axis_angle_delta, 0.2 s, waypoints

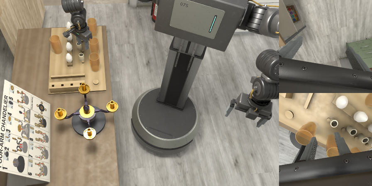R 203 -542 169, 0 0 -100, -31 -95 -1, 45. L 505 291 445, 0 0 -100, 0 100 0, 110. Base. Camera 1109 33 1369, -52 -13 -85, -34 94 6

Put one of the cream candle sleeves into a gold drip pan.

right position: -1.0 -3.0 -7.5; rotation: -0.35 0.50 -0.79 0.8
left position: 0.2 0.0 -0.1
base: 0.0 0.0 0.0
